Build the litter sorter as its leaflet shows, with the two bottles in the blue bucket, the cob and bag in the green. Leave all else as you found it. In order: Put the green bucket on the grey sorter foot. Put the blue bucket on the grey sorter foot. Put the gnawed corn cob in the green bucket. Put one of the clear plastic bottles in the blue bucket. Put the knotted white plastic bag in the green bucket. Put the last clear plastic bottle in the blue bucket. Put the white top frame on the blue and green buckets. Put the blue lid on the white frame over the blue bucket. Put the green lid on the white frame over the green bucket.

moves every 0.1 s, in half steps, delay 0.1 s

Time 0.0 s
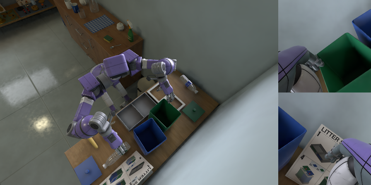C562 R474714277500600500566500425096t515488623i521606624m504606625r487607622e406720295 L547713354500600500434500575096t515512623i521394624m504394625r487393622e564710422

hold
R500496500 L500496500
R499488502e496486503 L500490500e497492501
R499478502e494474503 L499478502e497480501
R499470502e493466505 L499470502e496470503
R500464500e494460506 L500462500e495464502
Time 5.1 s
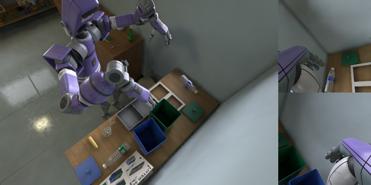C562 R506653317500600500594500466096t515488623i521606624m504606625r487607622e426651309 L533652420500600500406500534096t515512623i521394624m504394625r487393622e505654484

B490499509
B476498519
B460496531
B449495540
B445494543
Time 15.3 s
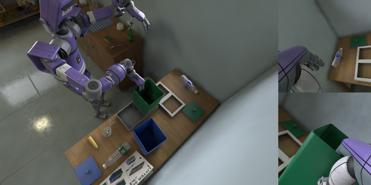C562 R507731381511598485578482440000t515539624i520552626m503550624r488548622e437675343 L500652449500600500401500516096t515512623i521394624m504394625r487393622e459653507

R494508503
R494510503497500496500
R495510502497500496500
R493508501498500495500
R493506501
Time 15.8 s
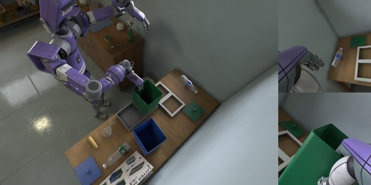C562 R506733381514598484577479440000t515539624i520552626m503550624r488548622e437677343 L500652449500600500401500516096t515512623i521394624m504394625r487393622e459653507

R493508501497500496500
R493508501
R492508502
R493508501
R494510499
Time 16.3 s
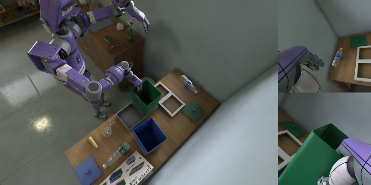C562 R504735382516597483577477440000t515539624i520552626m503550624r488548622e436678343 L500652449500600500401500516096t515512623i521394624m504394625r487393622e459653507

R497510501
R497510501498500499500
R499510502
R500510500
R500510500e502498501
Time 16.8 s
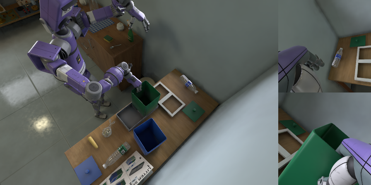C562 R503739382517597483577476441000t515539624i520552626m503551624r488548622e436680343 L500652449500600500401500516096t515512623i521394624m504394625r487393622e459653507

R498508499e504494502
R497508501
hold
R498508499
hold
R498508499500500500500t500521491i500486494m501496498r500496498
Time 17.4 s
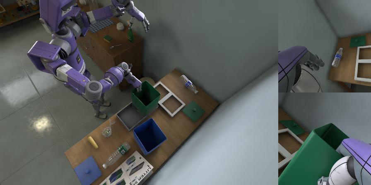C562 R503739382517597483577476441000t515539624i520552626m503551624r488548622e436679343 L500652449500600500401500516096t515512623i521394624m504394625r487393622e459653507

R500504500t500506498i500496499m500499500r500499499
R500496500t500499500i499500500m500501500r500501500
R500472500t500499500i499501500m500501500r500501500
R500446500t500499500i499502500m500502500r500502500
R500430500t500498500i500503500m500502500r500503500
R500428500t500495499i500507499m500507500r501507500
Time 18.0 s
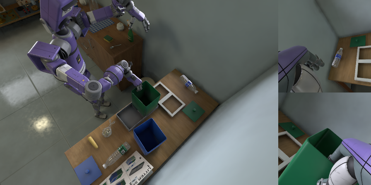C562 R503732382517597483577476441003t515537624i520555626m504553624r488550622e436676342 L500652449500600500401500516096t515512623i521394624m504394625r487393622e459653507

R500430500t500490500i501511499m500512500r500519501
R500444500m500511501r500515500
R500466500t500496501r500508499
R500490500r500501499
hold
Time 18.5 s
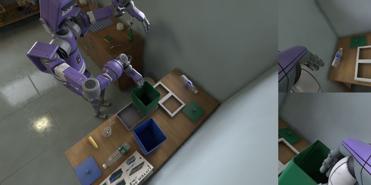C562 R503718382517597483577476441024t515527624i521566625m503566625r488567622e436668341 L500652449500600500401500516096t515512623i521394624m504394625r487393622e459653507

hold
R502476483500502500500t500497500i500502500m501503500r500503500
R503454461500504500500t500494500i500505500m501506500r500506500
R505452435500506500500m500505500
R507466415500506500500
R508474404500506500500
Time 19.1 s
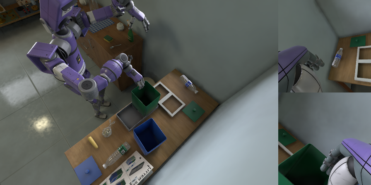C562 R504711374517597482575476439033t515523625i521571625m504571625r488572622e434664336 L500652449500600500401500516096t515512623i521394624m504394625r487393622e459653507

R509480403500506500500
R510486401498506499500
R509492403498506499500
R508498400500508500500
R508500400500508500500
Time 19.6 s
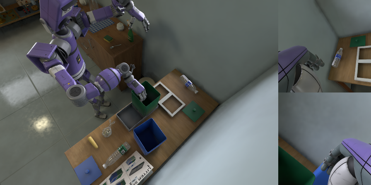C562 R507706348516597481572476435035t515522625i521571625m504571625r488573622e423662325 L500652449500600500401500516096t515512623i521394624m504394625r487393622e459653507

R509504398498506499500
R509508403498506499500
R508516400500506500500
R509524407501506498500
R507534422499506497500
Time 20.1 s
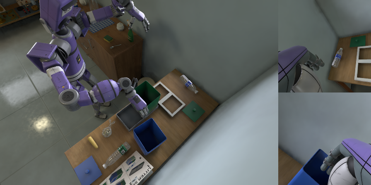C562 R510708321514597480567476430035t515522625i521571625m504572625r488573622e416662319 L500652449500600500401500516096t515512623i521394624m504394625r487393622e459653507

R505540444498506499500
R502528471
R502510492
hold
hold
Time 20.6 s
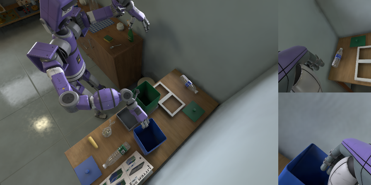C562 R511715308514597479565475428035t515522625i521571625m504572625r488573622e415665318 L500652449500600500401500516096t515512623i521394624m504394625r487393622e459653507

R499528502
R499556502
R500570500
R500574500t500505500i500498500m500497500r500497500
R500570500t500507500i500495500m500495500r500495500
